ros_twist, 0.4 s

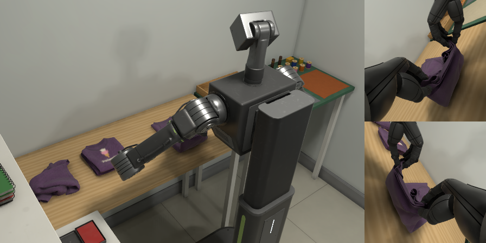R 332 -64 113, 20 11 -97, 81 55 23, 1, tips 13 36 102, 18 49 105, 3 49 104, -11 45 102, -24 47 92. L 332 61 113, 20 -11 -97, -81 54 -23, 0, tips 13 -38 102, 18 -49 105, 3 -50 105, -10 -46 102, -24 -47 92. Base. Camera -727 893 1181, 64 -49 -59, -59 -81 3

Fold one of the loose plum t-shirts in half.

right_twist: {linear: {x: 0.118, y: -0.003, z: 0.058}, angular: {x: -0.12, y: 0.22, z: -0.03}}
right_gripper: {position: 0.000}
right_thumb: {thumb_x: 0.000, thumb_y: 0.000, thumb_z: 0.000}
right_index: {index_x: 0.000, index_y: 0.000, index_z: 0.000}
right_middle: {middle_x: 0.000, middle_y: 0.000, middle_z: 0.000}
right_ring: {ring_x: 0.000, ring_y: 0.000, ring_z: 0.000}
right_little: {little_x: 0.000, little_y: 0.000, little_z: 0.000}
left_twist: {linear: {x: 0.118, y: -0.003, z: 0.058}, angular: {x: 0.13, y: 0.22, z: 0.03}}
left_gripper: {position: 0.000}
left_thumb: {thumb_x: 0.000, thumb_y: 0.000, thumb_z: 0.000}
left_index: {index_x: 0.000, index_y: 0.000, index_z: 0.000}
left_middle: {middle_x: 0.000, middle_y: 0.000, middle_z: 0.000}
left_ring: {ring_x: 0.000, ring_y: 0.000, ring_z: 0.000}
left_little: {little_x: 0.000, little_y: 0.000, little_z: 0.000}
cmd_vel: {linear: {x: 0.000, y: 0.000}, angular: {z: 0.000}}
